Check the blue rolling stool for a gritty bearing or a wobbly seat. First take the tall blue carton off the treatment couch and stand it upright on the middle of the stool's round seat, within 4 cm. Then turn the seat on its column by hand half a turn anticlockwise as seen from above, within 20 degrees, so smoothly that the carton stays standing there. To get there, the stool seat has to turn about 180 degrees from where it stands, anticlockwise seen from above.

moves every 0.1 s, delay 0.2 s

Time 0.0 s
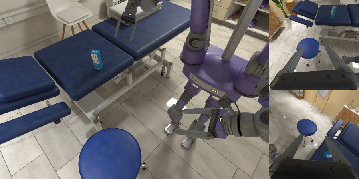C550 R481629455473553419404479518080e569546456 L537626319430560538550502587080e635548374

hold
R495502503501501499500
R487506507501502498500
R478510512502503496500
R470513516503504495500
R465515518504504494500
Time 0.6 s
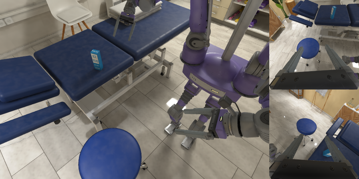C550 R476632458473555421404481520080e565548458 L537626319430560538550502587080e635548374

R462516519504505494500
R460518520504505494500
R460519519504506494500
R460520517504506493500
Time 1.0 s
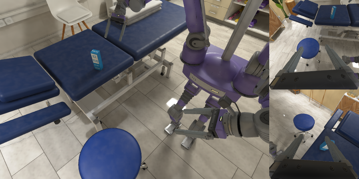C550 R460638466473562426404489525080e553553465 L537626319430560538550502587080e635548374

R461521516504506493500
R463522512504505494500
R468522508504504495500
R476519502503504496500
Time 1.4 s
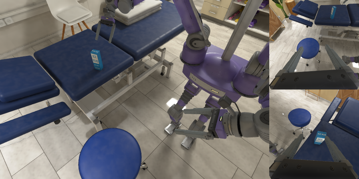C550 R444647473474568431405497532080e540561471 L537626319430560538550502587080e635548374

R485515497502503498500
R493509496501502499500
R498504498
hold
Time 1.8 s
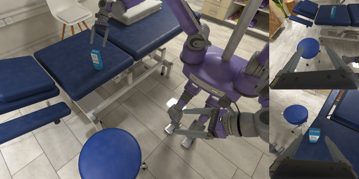C550 R436654472475571435407500536080e534566472 L537626319430560538550502587080e635548374

hold
R500501500
R498508496
R496518491
R493527486
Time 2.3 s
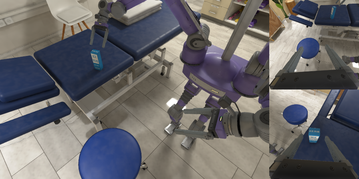C550 R436655472474571435407500536080e534567472 L537626319430560538550502587080e634548374

R492531483
R493530483
R494525484
R495518487
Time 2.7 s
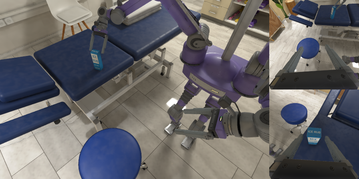C550 R433666466475571434407500536080e528572471 L537626319430560538550502587080e635548374

R496512491
R498506496
hold
hold
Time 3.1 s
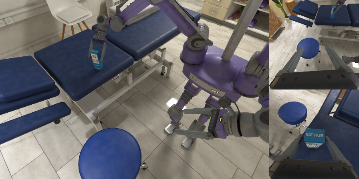C550 R431673461474571435407500536080e525575470 L537626319430560538550502587080e635548374

R500500499501500500462
hold
hold
hold
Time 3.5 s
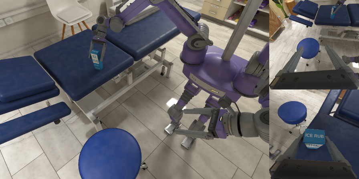C550 R431674461474572435407500536062e526575470 L537626319430560538550502587080e634548374

R500500501
hold
hold
R500500500500500500490
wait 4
R500492498
R501483493
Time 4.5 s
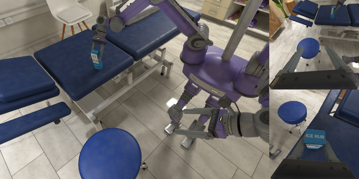C550 R431674461475572435407500536049e526575470 L537626319430560538550502587080e634548374

R504476483
R506475472
R508478461
R509483452
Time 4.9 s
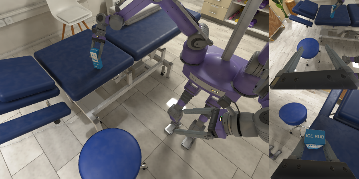C550 R432666456475572435407500536049e530569466 L537626319430560538550502587080e634548374

R510488449
R510492448
R510496448
R510499448499500500500
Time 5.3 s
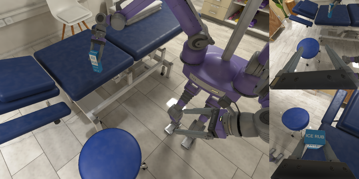C550 R436660436475572435407500536049e537562457 L537626319430560538550502587080e635548374

R511502448
R511503447
R510505448500501500500
R510507448
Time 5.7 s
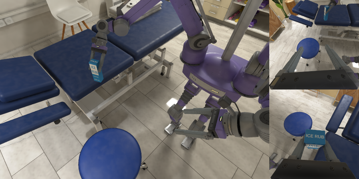C550 R441660413475572435407500536049e541560449 L537626319430560538550502587080e635548374

R510508448
R510509449
R510511450
R510513450
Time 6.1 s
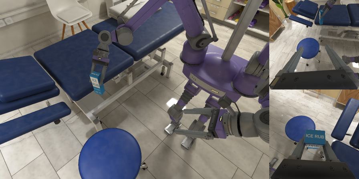C550 R445663391474572435407500537049e542561442 L537626319430560538550502587080e635548374

R510515450
R510516450
R510517451
R510519451
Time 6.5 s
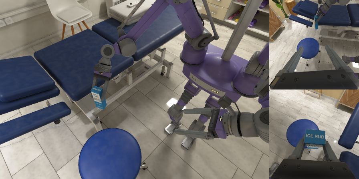C550 R449669369474572435407500537049e540564434 L537626319430560538550502587080e635548374

R510522452500501500500
R509524453
R509526455
R509528457
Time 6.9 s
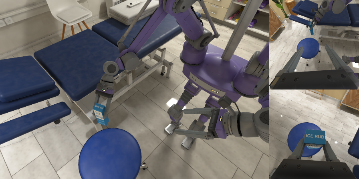C550 R453678348473572435408500538049e537571424 L537626319430560538550502587080e635548374

R508531460
R507535463
R506537470
R505535477
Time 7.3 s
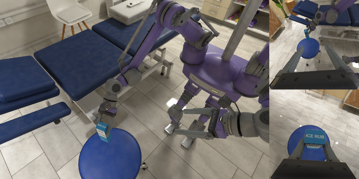C550 R457691330473572435408500538049e534583413 L537626319430560538550502587080e635548374

R503529487
R502522495
R501512499
R500504500
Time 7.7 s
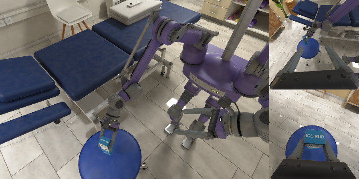C550 R458705322473572435408500538049e531594408 L537626319430560538550502587080e635548374

R500500500
hold
R500500500 L500501500
R501506501e501506501 L501506501e500506500
R502515502e503516503 L501515501e501515501
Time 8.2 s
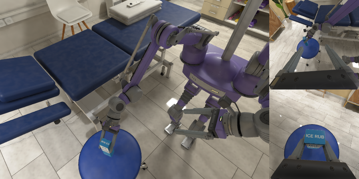C550 R459707322473572436408500538049e531595407 L537626319430560538550502587080e634548374

R501521501e504523504 L501521501e501523501
R500519500e504524503 L500520500e501524501
R499516499e504520503 L499517499e501521501
R498510498e502513502 L498510499e501514501
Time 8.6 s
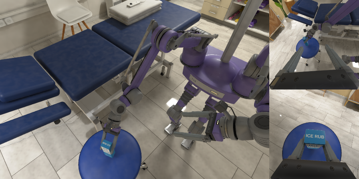C550 R459715322473572436408500538049e532603408 L538634320430560538550502587080e635556374

hold
R500499500 L500500500
hold
hold
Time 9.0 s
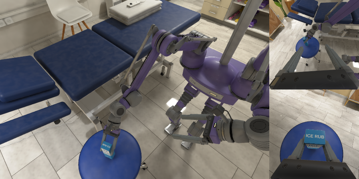C550 R458717322473572435408500538049e532606409 L537636319430560538550502587080e635560374

hold
R500501500
R499503500
R499504500
R500505501
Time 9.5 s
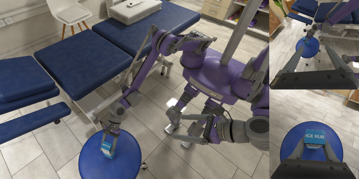C550 R458718321473572435408500538049e532607409 L537636319430560538550502587080e635560374

R500505501
R500504500
R500504500
R500504500
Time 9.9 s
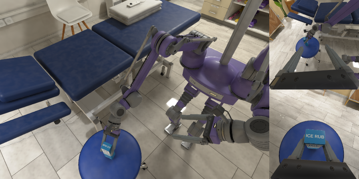C550 R458720322473572435408500538049e532608408 L537636319430560538550502587080e635560374

R500505500
R500500500
hold
hold
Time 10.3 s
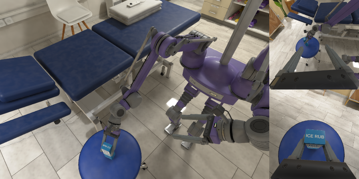C550 R458721322473571435408500538049e531609408 L537636320430560538550502587080e635560374

hold
hold
hold
R500500500500500500531
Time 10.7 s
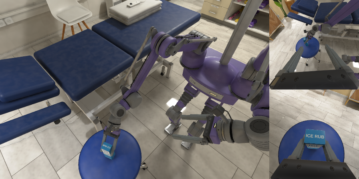C550 R458721322473572436408500538049e532609408 L537636319430560538550502587080e635560374

hold
hold
hold
hold
hold
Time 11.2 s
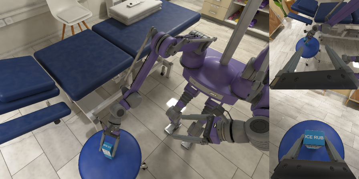C550 R458721322473572436408500538079e532609408 L537636319430560538550502587080e635560374

hold
hold
R505498510
R510496521
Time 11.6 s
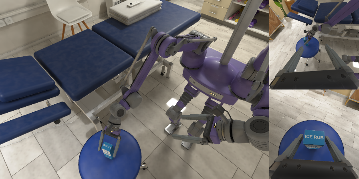C550 R458721322473572436408500538080e532609408 L537636319430560538550502587080e635560374

R515495532
R519495537
R525496539
R530498535501500500460
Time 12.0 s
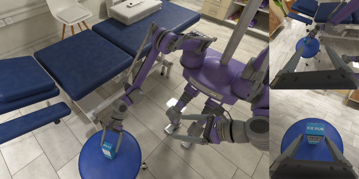C550 R463719332473571435408500538080e533601412 L537636319430560539550502587080e635560374

R534504516501499502460
R534510494501498503460
R526515472502498503460
R515518459502499503460
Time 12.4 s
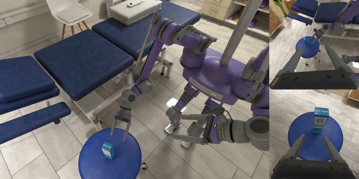C550 R476719342472571435407497537053e536597413 L537636320430560538550502587080e635560374

R508518454502499504468
R504518453502498504500
R501519453502498504500
R498519455501499504500
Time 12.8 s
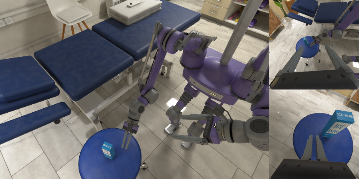C550 R482727325470571437407492535000e539606403 L537636319430560538550502587080e635560374

R497519461501499503500
R496518468501499502500
R496514478
R497511487
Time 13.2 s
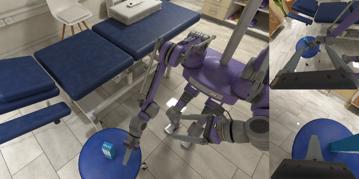C550 R482735307468571438407487533000e540618395 L537636319430560538550502587080e635560374

R498506495
hold
R500500500
hold
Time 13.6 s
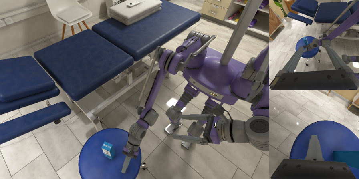C550 R481739302467571438407486533000e540622394 L537636319430560538550502587080e635560374

R500501500
R500505500
R500508501
R500507501
R501505501
R503504503
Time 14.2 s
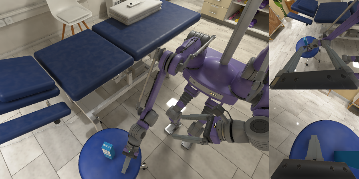C550 R481741302467571438407486533000e540625394 L537636319430560538550502587080e635560374

R506503505
R509503510501500500500
R511503514
R514504520
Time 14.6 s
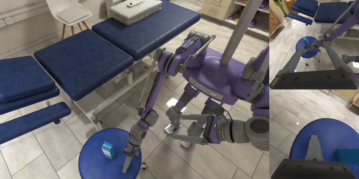C550 R482742304467571438407486533000e540624394 L537636319430560538550502587080e635560374

R514503525502499499500
R513503530
R511503533502501499500
R508503536502502499500
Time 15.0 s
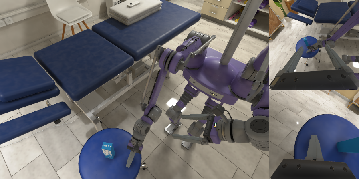C550 R488742313468572438406486532000e540619395 L537636319430560538550502587080e635560374

R504503536503502499500
R499503537503502499500
R495503537502503499500
R491503536501504499500
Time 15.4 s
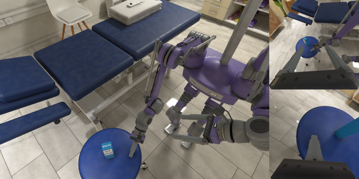C550 R490743328467573441407486534000e538615399 L537636319430560538550502587080e635560374

R487503534502504499500
R483503533502504499500
R479503531501505499500
R475503528501505500500
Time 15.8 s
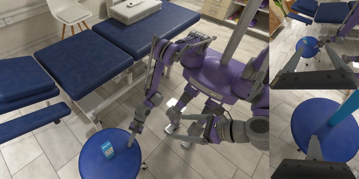C550 R486743343464574443409486539000e533613404 L537636319430560538550502587080e635560374

R472503526501505500500
R469503522501505500500
R466504519501505500500
R465504514500504500500
